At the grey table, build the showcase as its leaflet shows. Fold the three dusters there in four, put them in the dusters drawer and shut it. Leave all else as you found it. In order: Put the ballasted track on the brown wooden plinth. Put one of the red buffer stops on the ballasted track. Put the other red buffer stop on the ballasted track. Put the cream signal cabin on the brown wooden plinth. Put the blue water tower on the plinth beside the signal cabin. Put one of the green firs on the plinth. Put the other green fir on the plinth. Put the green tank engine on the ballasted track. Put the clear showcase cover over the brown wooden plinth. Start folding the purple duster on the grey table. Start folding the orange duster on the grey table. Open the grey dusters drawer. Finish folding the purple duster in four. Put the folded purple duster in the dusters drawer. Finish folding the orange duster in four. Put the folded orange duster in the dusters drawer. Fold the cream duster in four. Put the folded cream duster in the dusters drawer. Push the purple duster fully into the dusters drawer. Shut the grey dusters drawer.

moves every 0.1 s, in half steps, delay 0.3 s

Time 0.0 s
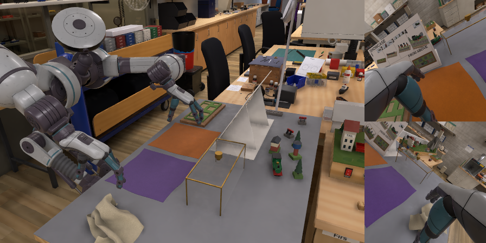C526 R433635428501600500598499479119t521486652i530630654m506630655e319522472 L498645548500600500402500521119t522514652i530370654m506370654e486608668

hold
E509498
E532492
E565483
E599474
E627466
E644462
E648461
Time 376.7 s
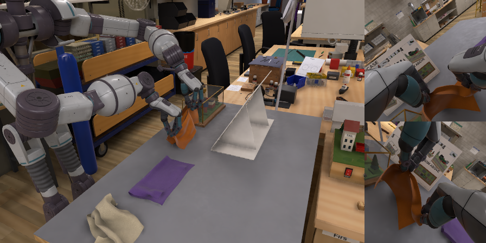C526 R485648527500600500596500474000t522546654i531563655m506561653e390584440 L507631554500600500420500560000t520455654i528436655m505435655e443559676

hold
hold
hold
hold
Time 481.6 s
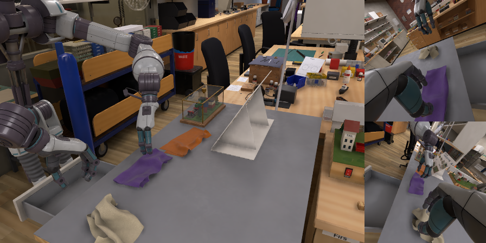C526 R419626415500600500573500568042t522527653i530589655m506590654e296545410 L460646490500600500504500600050t522477653i530407654m506406654e442574626

L495502485500534500500t500497500i500502500m500501500
L493504486500532500500t499500500i500500501
L494504487501530502500t500499500i500501500
L495502489503526501500t500495500i500503500m500502500
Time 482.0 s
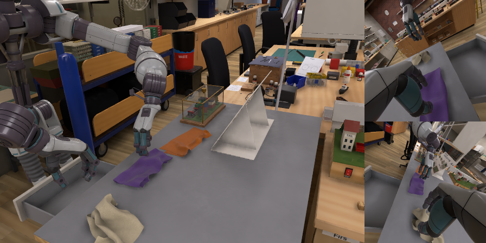C526 R419626415500600500573500568042t522527653i530589655m506590654e296545410 L459646487500600500524500597047t522476653i530409654m506408654e441576620

L496500491502520499500t500499500i500501500
L497500493500514500500t500498500i500502500m500501500
Lt500502500i500499500m500501500
hold
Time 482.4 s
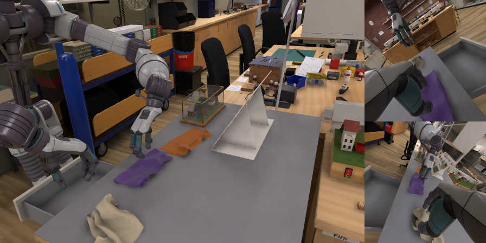C526 R420626415500600500573500568042t522527653i530589655m506590654e296545410 L458646485500600500542500591042t522473653i530411655m506409654e440577613

hold
hold
L500506500
L502512499500502500500
L502520499e499502494
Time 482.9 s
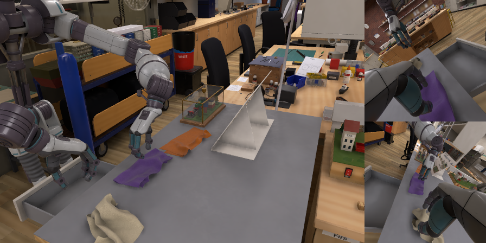C526 R420626415500600500573500568042t522527653i530589655m506590654e296545410 L458646485500600500545500589044t521474653i530410655m506410654e440577612

L502524499500504500500
L504528498499504498500
L501530497499504498500
L502530499500504500500
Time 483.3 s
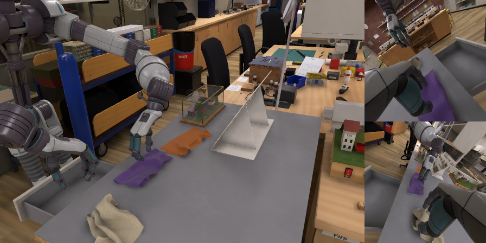C526 R420626415500600500573500568042t522527653i530589655m506590654e296545410 L458651485500600500547500588044t521474653i530410655m506410654e439578611

L504530498500504500500
L502530499500504500500
L501526497500504500500
L502520499
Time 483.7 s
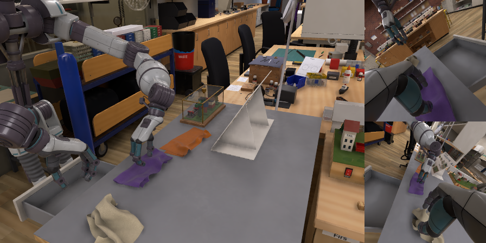C526 R419626415500600500573500568042t522527653i530589655m506590654e296545410 L459657484500600500549500587044t521474653i530410655m506410654e438582608

L502516499499502498500
hold
hold
hold
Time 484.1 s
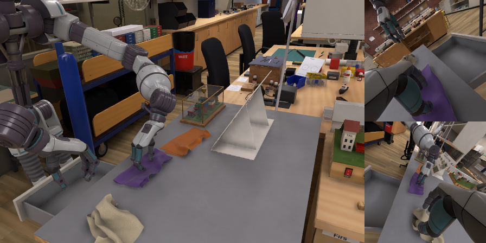C526 R419626415500600500573500568042t522527653i530589655m506590654e296545410 L459661484500600500551500586044t521474653i530410655m506410654e436584607

hold
L500502500
L500506500
L500510500
L500512500
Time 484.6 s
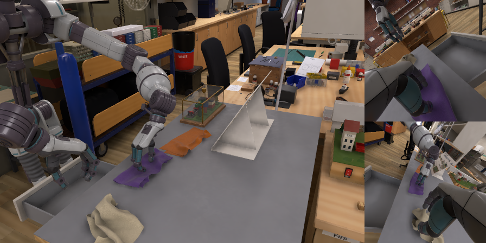C526 R419626415500600500573500568042t522527653i530589655m506590654e296545410 L459661484501600500551500586044t521474653i530410655m506410654e436584607

L500512500
L500512500
hold
L500512500501500502500
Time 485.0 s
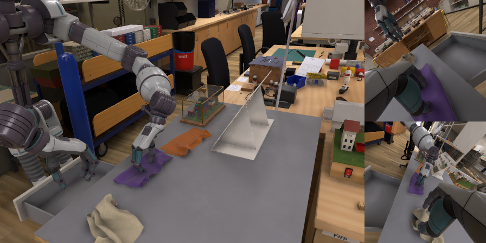C526 R419626415500600500573500568042t522527653i530589655m506590654e296545410 L459662484501600500551500586044t522475653i530410655m506410654e436585606

hold
Lt500499500
L499510503
Lm500499501
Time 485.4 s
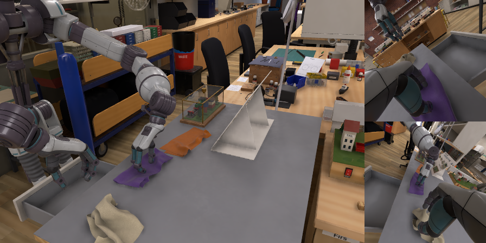C526 R419626415500600500573500568042t522527653i530589655m506590654e296546410 L459662484501600500551499586044t521475653i530410655m506410654e436585605

Li501500500
L500510500
hold
Li500499500
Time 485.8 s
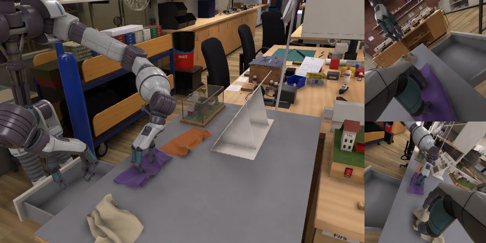C526 R419626415500600500573500568042t522527653i530589655m506590654e296546410 L459662484500600500551500586044t521475653i530410655m506410654e436585606

hold
Lt501499501
L500510500502500499500m499499501
hold
Lt501499500
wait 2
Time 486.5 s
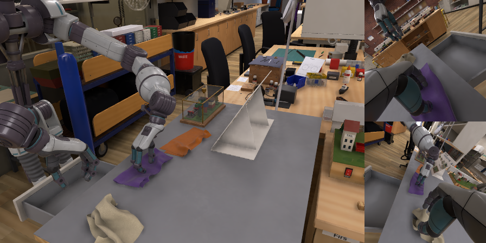C526 R419626415500600500573500568042t522527653i530589655m506590654e296545410 L459662484501600501551499586044t521475654i530410654m506410654e436584605

Lm500498501
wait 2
Lt501495499i500503500m500503500
Lt500493499i500504500m500505500
Lt500494500i500504500
L501508502i500504500m500505500
Lt500496500i500504500m500505500
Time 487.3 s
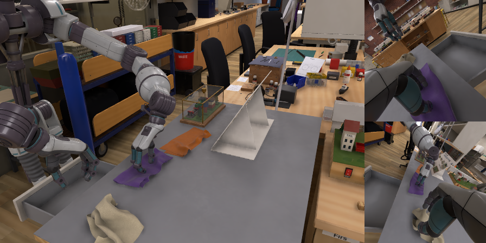C526 R419626415500600500573500568042t522527653i530589655m506590654e296545410 L459662484501600500551499586039t521472653i530411654m506412654e436585606

L501510502t500495500i500505500m500505500
Lt500495500i500505500m500505500
Lt500495500i500505500m500505500
Lt500494500i500505500m500505500
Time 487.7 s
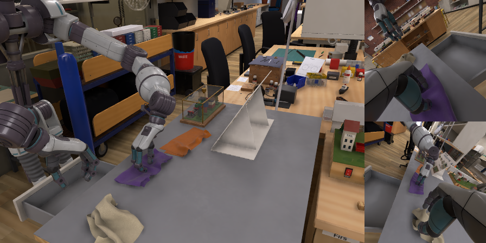C526 R419625415500600500573500568042t522527653i530589655m506590654e296545410 L459662484501600501551499586031t521468653i530416654m506418654e436584606

L500512500t500494500i500505500m500505500
Lt500493499i500505500m500505500
L500510500t500498499i500505500m500505500
Li500505500m500505500
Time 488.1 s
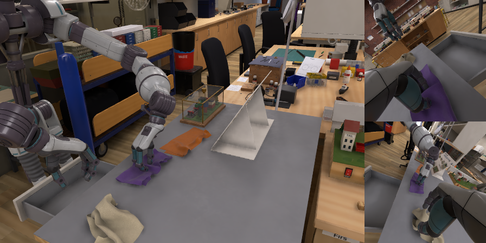C526 R419625415500600500573500568042t522527653i530589655m506590654e296545410 L459662484501600501551498586020t521464654i530423655m506425655e436584606

Li500505500m500505500
Li500505500m500505500
Li500505500m500505500
L501510502i500505500m500505500
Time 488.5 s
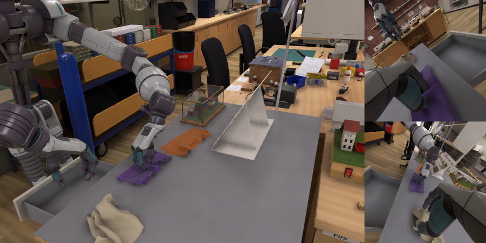C526 R419626415500600500573500568042t522527653i530589655m506590654e296545410 L459662484501600501551499586014t521463653i530428655m506430655e436585605

Li500506500m500505500
L501512502i500506500m500505500
Lt501498500i500505499m500502499
Lt501489498i500506497m500503498
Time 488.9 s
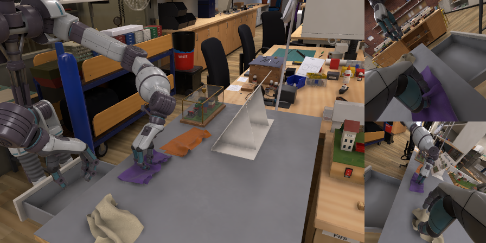C526 R419625415500600500573500568042t522527653i530589655m506590654e296545410 L459662484501600500551499586009t521464653i530434655m506435655e436585605

Lt502481495i499510495m501506497
Lt503476493i499512494m501508496
L501510502
Lt502480494
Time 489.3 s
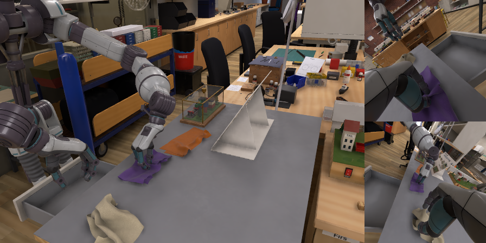C526 R419625415500600500573500568042t522527653i530589655m506590654e296545410 L459662484501600501551499586002t521461653i530439653m505437654e436585606

hold
Lt502480494i500512495m501507497
hold
Li499513495
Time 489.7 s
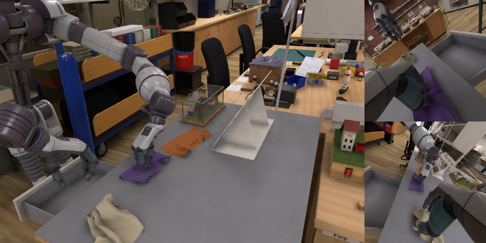C526 R419625415500600500573500568042t522527653i530589655m506590654e296545410 L459662484501600501551499586000t523458653i531439654m506439654e436585606

hold
Lt501479494m500507497
Li499513495
L500502500t502479493m500508496
Lt502478493i500515494
L502498499
L501490502
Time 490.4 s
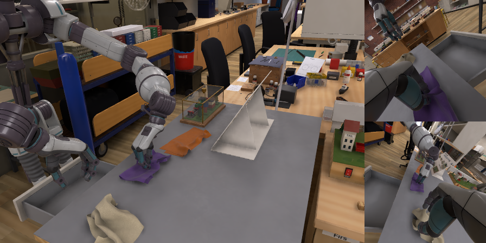C526 R419626415500600500573500568042t522527653i530589655m506590654e296545410 L459662484501600501551499586000t522458653i528439654m505440654e436585606

L501484502
L498478501t501478492
L500478500
L500478500m501504498
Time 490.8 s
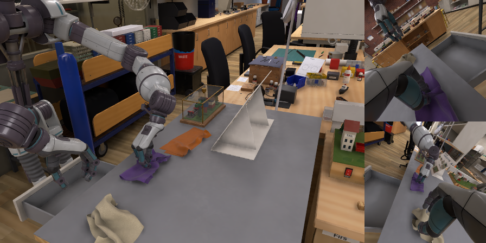C526 R420625415500600500573499568042t522527653i530589655m506590654e296545410 L459660484501600501551499586000t523458653i531439655m505442653e436584606

L500478500
L500478500
L500478500
L498480501
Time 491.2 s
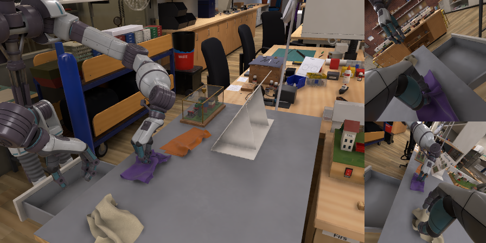C526 R419625415500600500573499568042t522527653i530589655m506590654e296545410 L459655484501600501551499586000t523458653i531439655m505442653e437582607

L498484501
L500488500
L500492500
hold
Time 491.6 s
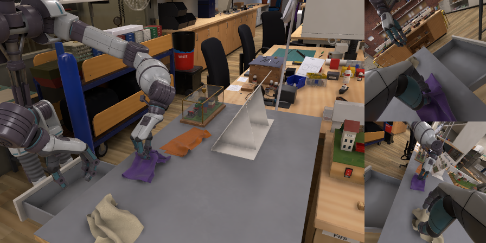C526 R419625415500600500573499568042t522527653i530589655m506590654e296545410 L459651484501600501551499586000t523457653i531439655m506442653e438580608

hold
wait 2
L499494498
L497486499e505488502
L497476499e507484505
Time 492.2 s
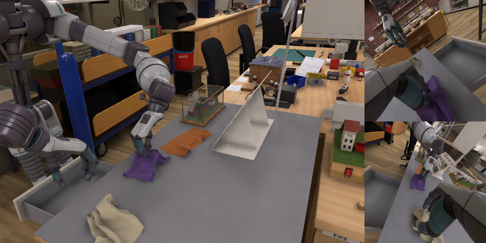C526 R420626415500600500573500568042t522527653i530589655m506590654e296545410 L459650484501600501551499586000t523457653i531439655m506442653e438580608

L497472499e507484505
L496470500498498501500e505486506
L496466500e506484508
L496462500
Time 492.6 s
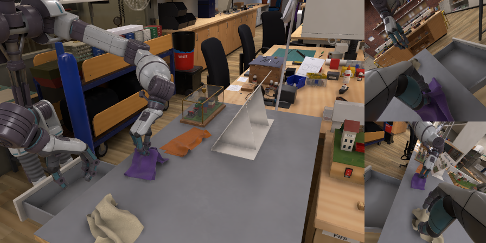C526 R420626415500600500573500568042t522527653i530589655m506590654e296545410 L458645484501600501551499586000t523457653i531439655m506442653e440577609

L496464500501498502500
L496464500
L496460497
L495466498
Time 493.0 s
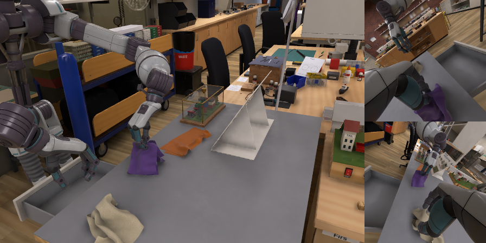C526 R419626415500600500573500568042t522527653i530589655m506590654e296545410 L457638484501600500549500587000t523457653i531439655m506442653e441574611

L495468498498498501500
L497474499
L498480501
hold
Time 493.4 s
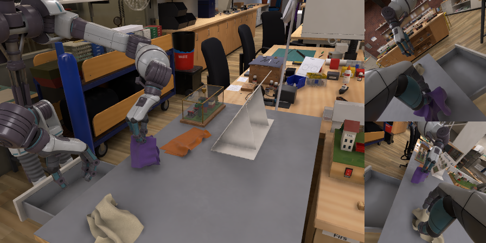C526 R419626415500600500573500568042t522527653i530589655m506590654e296545410 L456631483500600500549500587000t523457653i531439655m506442653e442571611

L500498500
hold
hold
hold
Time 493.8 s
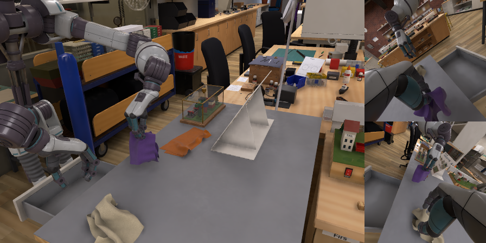C526 R419626415500600500573500568042t522527653i530589655m506590654e296545410 L456628483500600499548501588000t523457653i531439655m506442653e442570612

hold
hold
hold
hold
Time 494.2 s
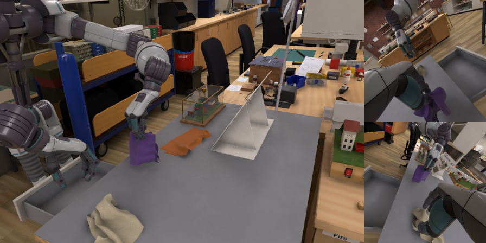C526 R419626415500600500573500568042t522527653i530589655m506590654e296545410 L456628483500600499548501588000t523457653i531439655m506442653e442570612

hold
hold
hold
hold
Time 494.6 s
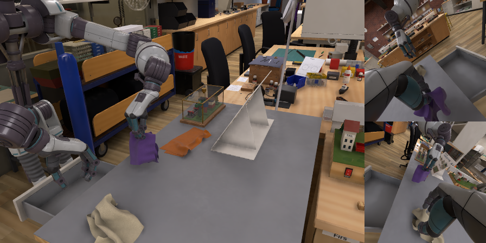C526 R419626415500600500573500568042t522527653i530589655m506590654e296545410 L456628483500600499548501588000t523457653i531439655m506442653e442570612

hold
hold
hold
hold
L486498502
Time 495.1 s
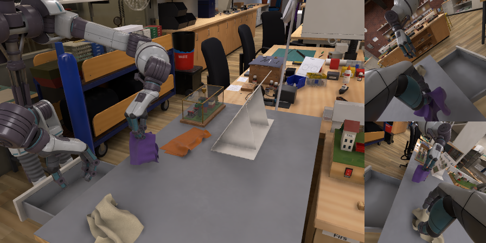C526 R419626415500600500573500568042t522527653i530589655m506590654e296545410 L456628483500600499548501588000t523457653i531439655m506442653e442570612

L469496506500498500500e505494515
L452496510
L440494513500498500500
L427492515501498502500
L424492517503496501500
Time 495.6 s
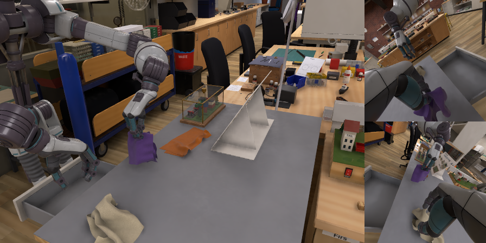C526 R420626415500600500573500568042t522527653i530589655m506590654e296545410 L452628484500600500548500588000t523457653i531439655m506442653e443569615

L421496516e501496526
L422500513500496500500e501496521
L425504509e500502518
L421512507501498502500e498508510
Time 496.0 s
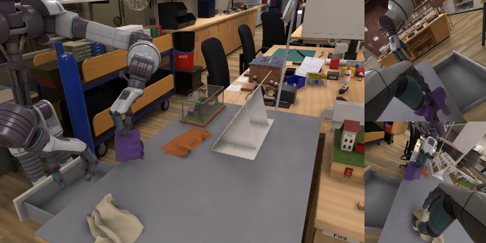C526 R419626415500600500573500568042t522527653i530589655m506590654e296545410 L435627488500600501546499589000t523457653i531439655m506442653e443570621

L422518504501498502500
L425520500501496502500
L427526500
L430528498498498501500
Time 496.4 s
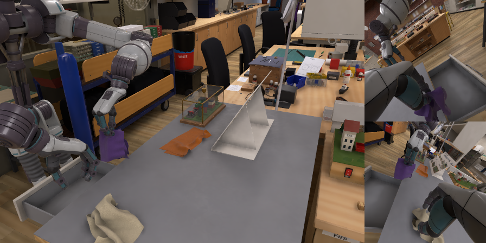C526 R419626415500600500573500568042t522527653i530589655m506590654e296545410 L419628489500600501544499590000t523457653i531439655m506442653e443570623

L443540496498498501500
L457552494500496500500
L473564491500494500500e489530485
L483572488500494500500
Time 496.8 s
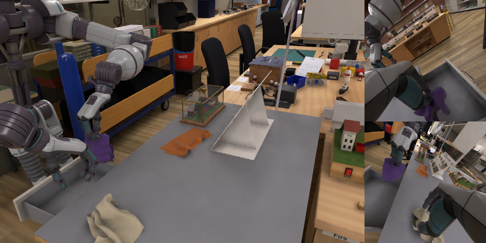C526 R419626415500600500573500568042t522527653i530589655m506590654e296545410 L407633489500600500542500591000t523457653i531439655m506442653e441576622

L489578485
L487576482500498500500
L486574476500504500500
L484570468502512499500
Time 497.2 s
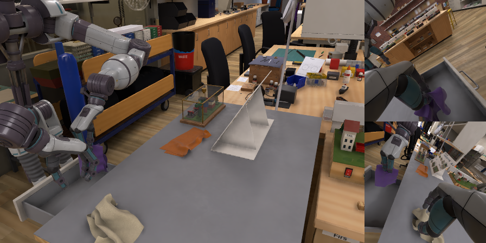C526 R419626415500600500573500568042t522527653i530589655m506590654e296545410 L401647487500600501539500592000t523457653i531439655m506442653e438583619

L484562457503516496500
L484558448505514496500e482514429
L481554442505508496500e479514424
L481548438505502496500e475516423
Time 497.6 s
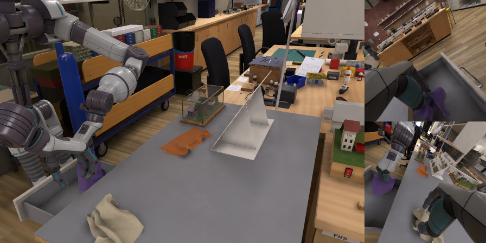C526 R419625415500600500573500568042t522527653i530589655m506590654e296545410 L398662481500600502543499590000t523457653i531439655m506442653e434590610

L480548439505500497500e468518424
L481546438505500496500
L482542440505500496500
L481542447
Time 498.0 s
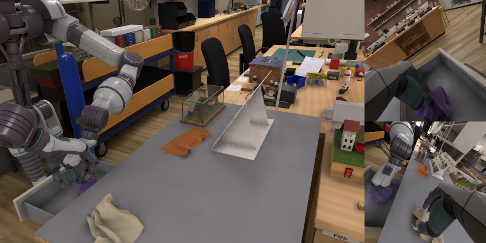C526 R419626415500600500573500568042t522527653i530589655m506590654e296545410 L395673469502600506548494588000t523457653i531439655m506442653e429593594

L486534458501500497500
L492524469501500497500
L496510482
hold
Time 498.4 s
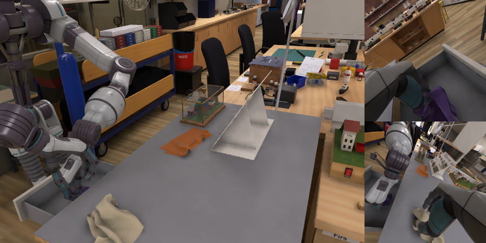C526 R419626415500600500573500568042t522527653i530589655m506590654e296545410 L391682458504600509548490587000t523457653i531439655m506442653e421597581

hold
hold
hold
L500502500
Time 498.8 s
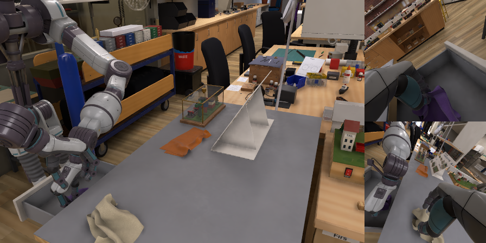C526 R419626415500600500573500568042t522527653i530589655m506590654e296545410 L390684455505599510548489587000t523457653i531439655m506442653e420597578

L500504496
L499508494
L498508492
L501510493
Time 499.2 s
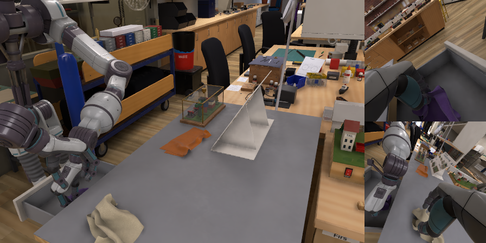C526 R419626415500600500573500568042t522527653i530589655m506590654e296545410 L390684455505599509548489587000t523457653i531439655m506442653e419597578

L501510493
L498510492
L498508492
L499508494
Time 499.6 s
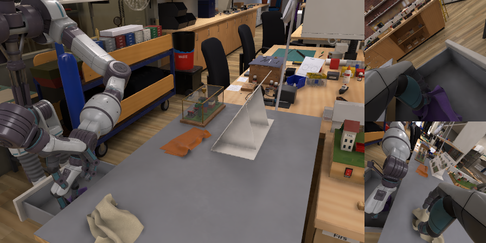C526 R419626415500600500573500568042t522527653i530589655m506590654e296545410 L391686453505599509548489587000t523457653i531439655m506442653e418598576

L500510496
L499510498
L502510499
L502510499
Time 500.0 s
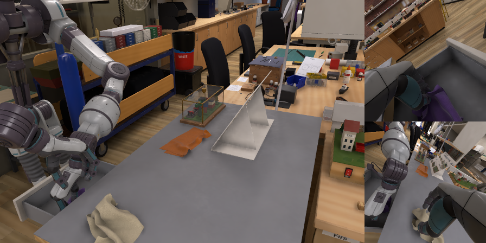C526 R419626415500600500573500568042t522527653i530589655m506590654e296545410 L390688452505599509548489587000t523457653i531439655m506442653e416599575

L500510500
L500510500
L500512500
L500498500
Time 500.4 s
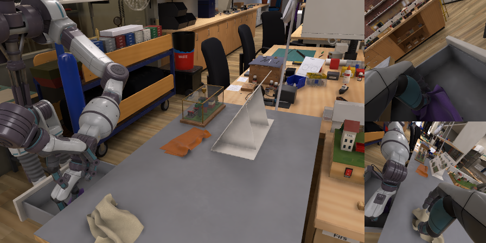C526 R419626415500600500573500568042t522527653i530589655m506590654e296545410 L390690451505599509548489587000t523457653i531439655m506442653e416600575

hold
hold
hold
hold
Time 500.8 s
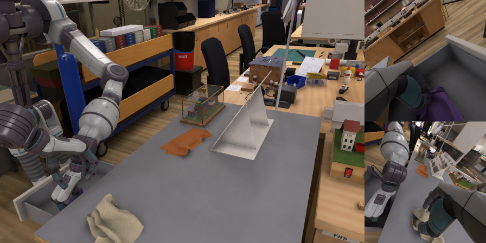C526 R420626415500600500573500568042t522527653i530589655m506590654e296545410 L390690451505599509548489587000t522457653i531438655m506442653e416600575

hold
L501500502t501479493i498514494m501504498
L502498504t500486496i498507497m501498499
L503498505t499496499i498494500m500489501
L503498507t499495500i499494500m500491501
L503498507t500500501i500491500m500490501
